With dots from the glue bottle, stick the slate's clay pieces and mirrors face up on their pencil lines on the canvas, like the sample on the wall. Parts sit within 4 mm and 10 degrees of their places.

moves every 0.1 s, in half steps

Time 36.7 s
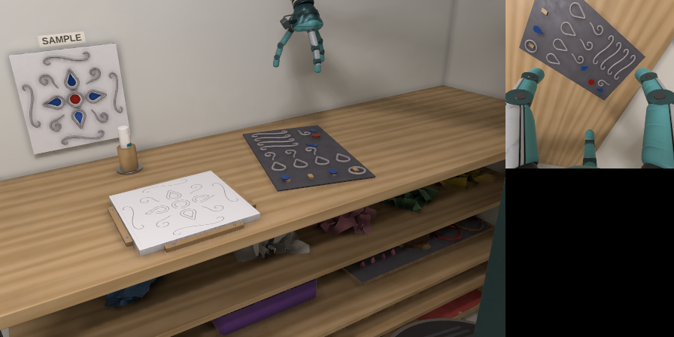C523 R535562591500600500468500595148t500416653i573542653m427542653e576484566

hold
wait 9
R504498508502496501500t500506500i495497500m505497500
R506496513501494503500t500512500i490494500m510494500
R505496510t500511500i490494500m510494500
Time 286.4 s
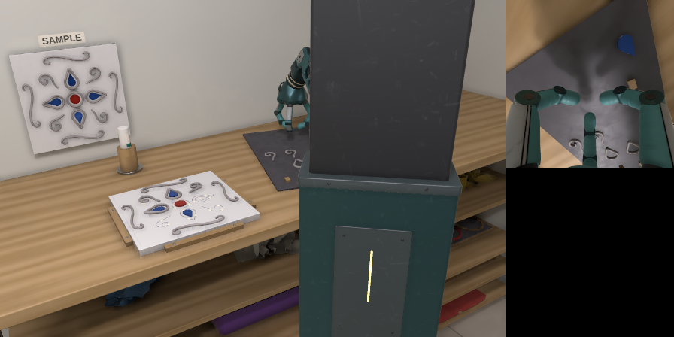C523 R529619609500600499568499427033t500475637i521512637m479512637e549578532

R583500581503534499500
R568504568503528499500
R553510551503520499500
R530516531502512501500
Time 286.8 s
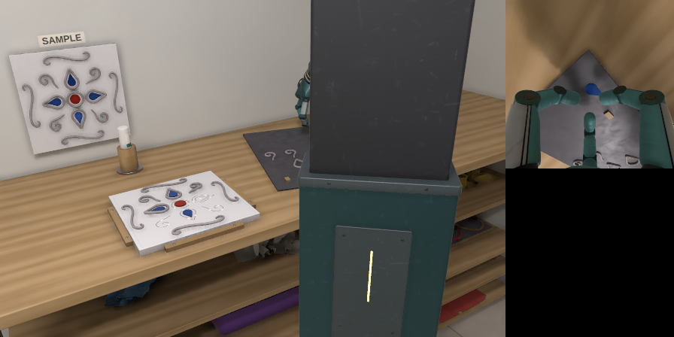C523 R544620622500600499553499415033t500475637i521512637m479512637e555567541

R512520514502506501500
R503514505
hold
hold
hold
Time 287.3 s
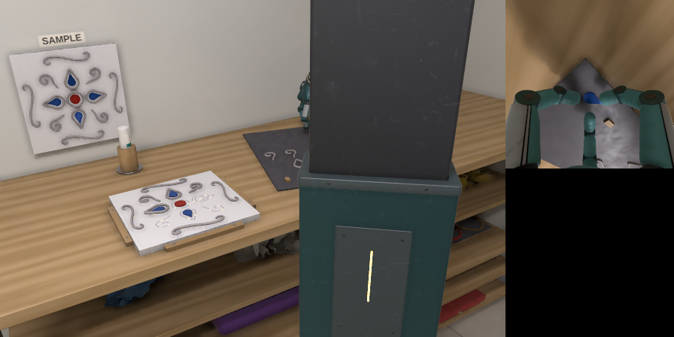C523 R544623623500600500551500414033t500475637i521512637m479512637e556565542

R499510497
R499520497500498500500
R498520499
R499512502
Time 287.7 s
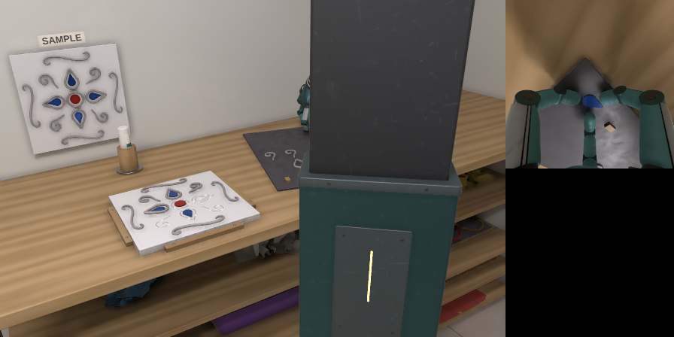C523 R544626623500600500552500415033t500475637i521512637m479512637e556566542

R500506500
hold
hold
Rt500506500i495497500m505497500
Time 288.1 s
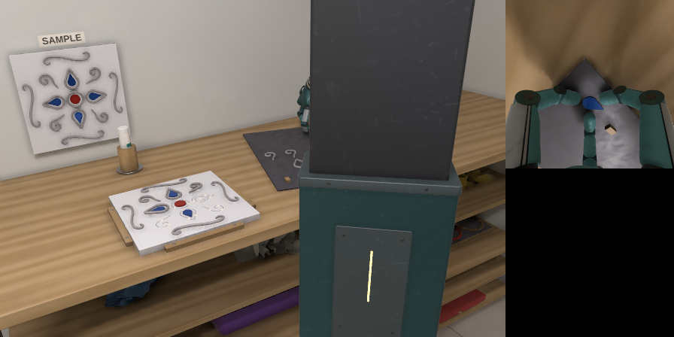C523 R544626623500600500552500415032t500476637i521512637m479512637e556566542

hold
Rt500506500
Rt500504500i495497500m505497500
Rt500503500i495497500m505497500
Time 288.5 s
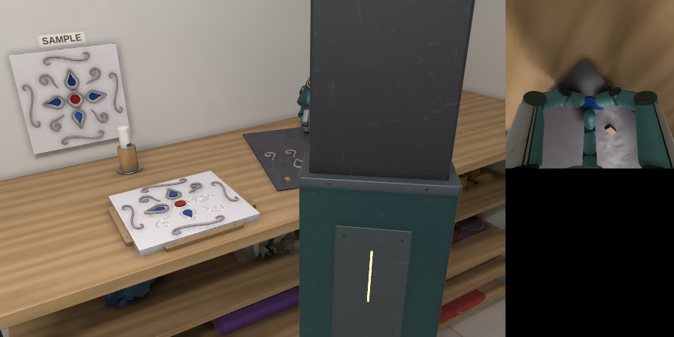C523 R544626623500600500552500415018t500483637i515509637m485509637e556566542

R500502500t500504500i495497500m505497500
Rt500500499i499499499m501499499
Rt500501498i496498497m504498497
R500504500t500502497i495497495m505497495
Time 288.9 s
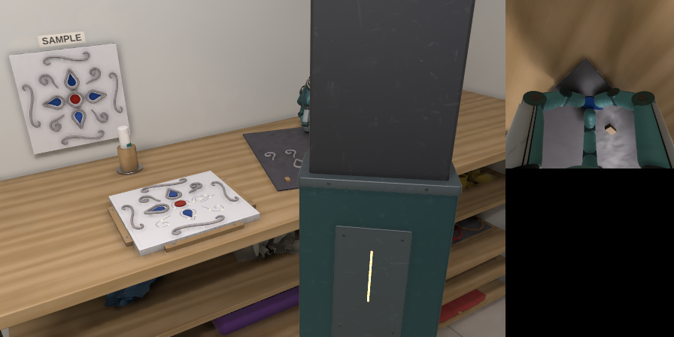C523 R544626623500600500552500415017t500483636i514508637m486508637e556565542

Ri495497497m505497496
hold
R500500500
hold
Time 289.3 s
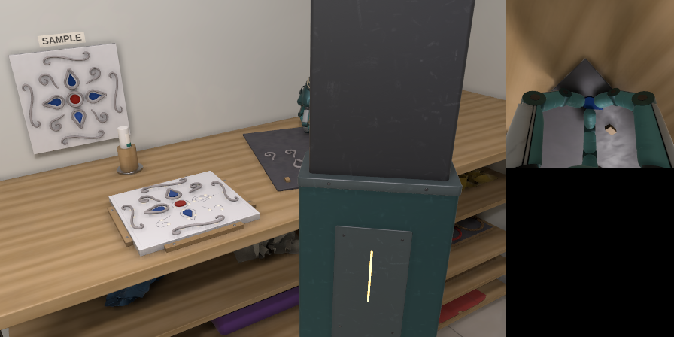C523 R544626623500600500552500415017t500483636i514508637m486508637e556565542

hold
R500490500
R499476497
R490466486500496500500
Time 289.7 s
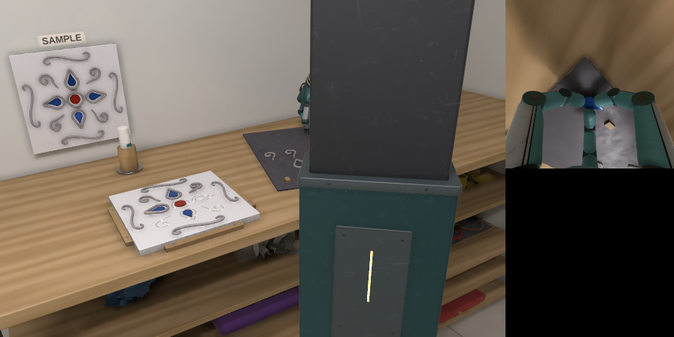C523 R544623623500600500552500415017t500483636i514508637m486508637e556566542

R479464468500492500500
R462472442500486500500
R447484416498482499500
R437492402498478499500
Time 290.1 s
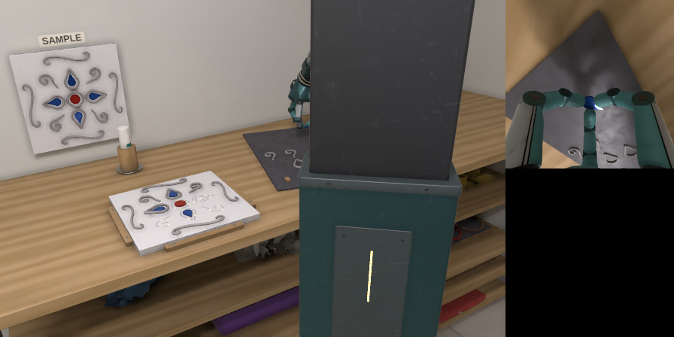C523 R534618609500600501562500421017t500483636i514508637m486508637e553577533

R434498399498474499500
R433500396498472499500
R433502396498470499500
R431502396497468501500
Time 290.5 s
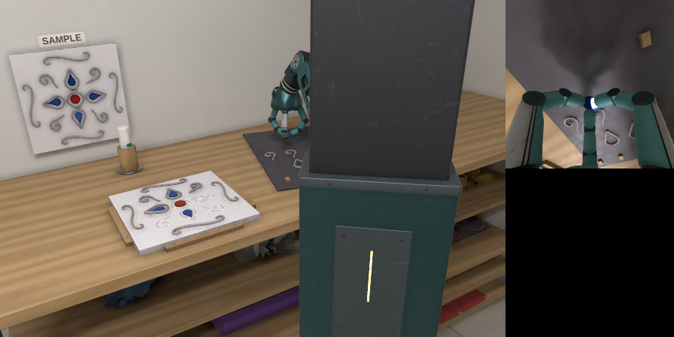C523 R520618586500600501577500436017t500483636i514508637m486508637e547589519

R431500396497468501500
R431500396498466499500
R431502396498464499500
R431502396497462501500
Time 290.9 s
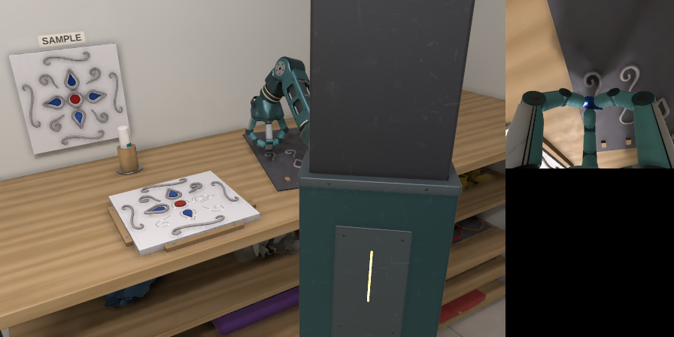C523 R505618564501600501591500458017t500483636i514508637m486508637e543596507

R432500398497462501500
R432500398498460499500t500503499i495496496m504496497
R433502396498458499500
R432502398499458502500
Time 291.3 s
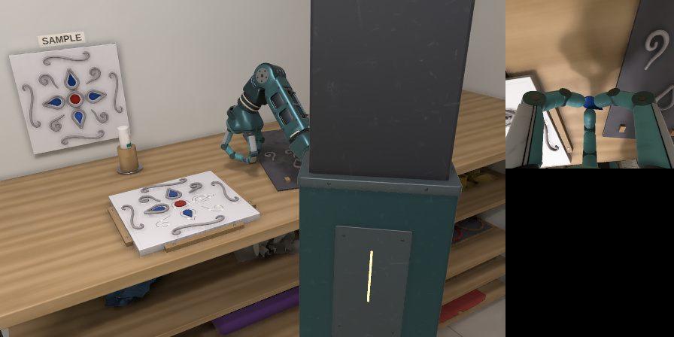C523 R490618541501600501599499488017t500483637i514508637m486508637e539599497

R433500396499456502500
R434500399497456501500
R434500399498456499500
R435500401498458499500
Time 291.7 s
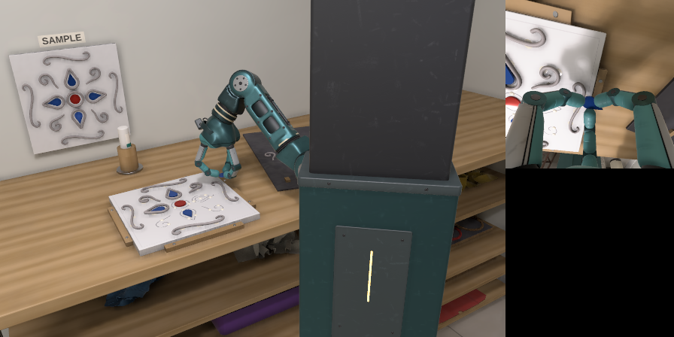C523 R475618519501600501598499521017t500483637i514508637m486508637e534600490

R438502406497460501500
R449508423497466501500
R461512439499474502500
R476516463499484502500i496496496m504496497
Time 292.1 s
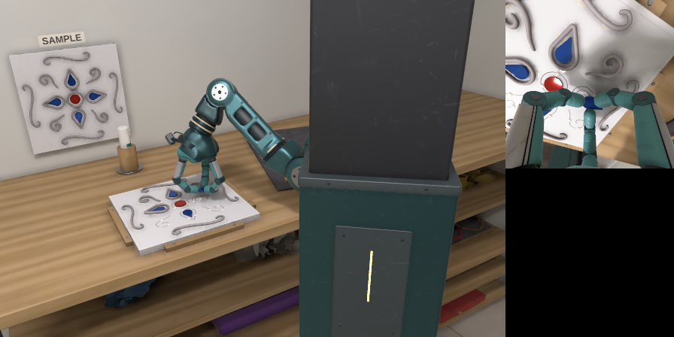C523 R464620503500600501590499543017t500483637i514508637m486508637e529599485

R487516481i496496496m504496497
R496510494498498499500i496496496m504496497
Ri496496497m504496497
Ri496496497m504496497
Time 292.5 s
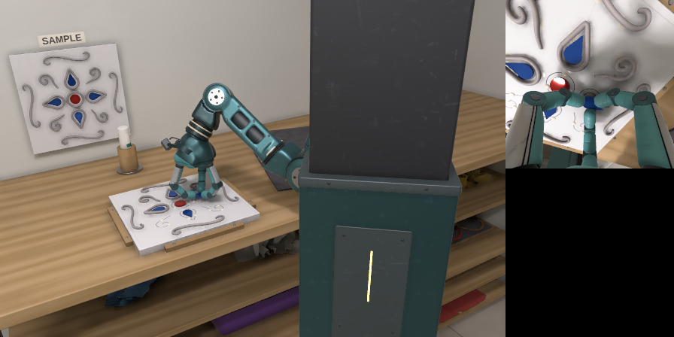C523 R463622502501600500589499545017t500483637i514508636m486508637e529599484

Ri496496497m504496497
R500500500499498502500i496496497m504496497
R500500500499488502500i496496497m504496497
R499502502500478500500i496496497m504496497
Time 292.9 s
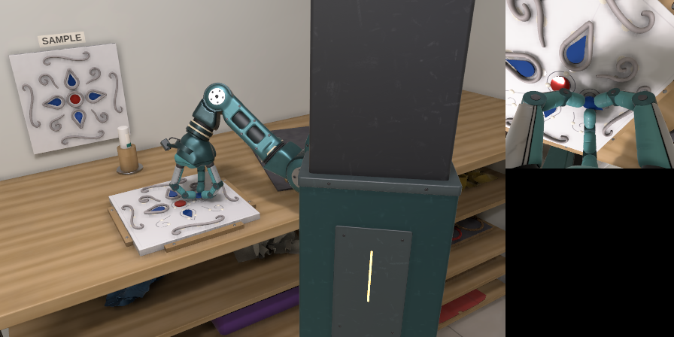C523 R463622502500600500586500550017t500483637i514508636m486508637e529599485

R499506502500484500500i496496497m504496497
R500510500500494500500i496496497m504496497
R502512501i496496497m504496497
R500510500i496496497m504496497
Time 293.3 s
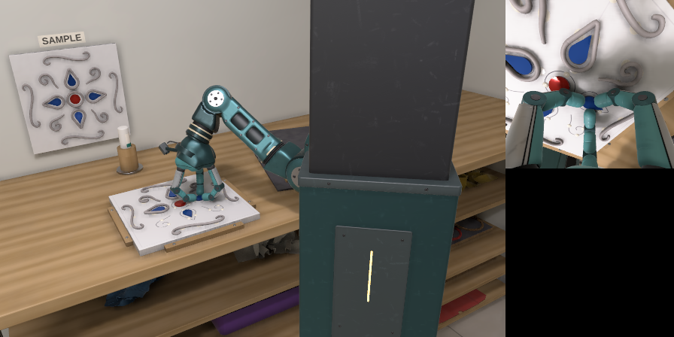C523 R463624502500600500584500555017t500483637i514508636m486508637e529599485

Ri496496497m504496497
Ri496496497m504496497
R500504500i496496497m504496497
Rt500502499i496496497m504496497
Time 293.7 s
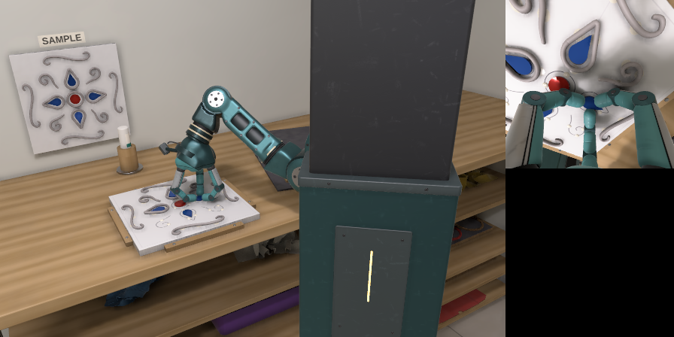C523 R463624502500600500584500555017t500483636i514508636m486508637e529599485

Ri496496497m504496497
Ri496496497m504496497
Ri496496497m504496497
R500500500i496496497m504496497
R500498500i496496497m504496497
Rt500503499i496496497m504496497
R500498500i496496497m504496497
Ri496496497m504496497
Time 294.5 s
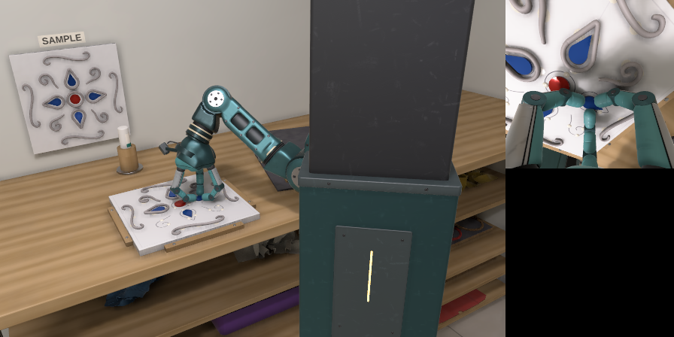C523 R463624502500600500584500555017t500483637i514508637m486508637e529599485

Ri496496497m504496497
Ri496496497m504496497
Rt500503498i496496497m504496497
Ri496496497m504496497
Ri496496497m504496497
Rt500502499i497497498m503497498
Rt500501499i499499499m501499499
Rt500499500i501500500m499500500
Rt500498500i501501500m499501500
Rt500497500i502501500m498501500
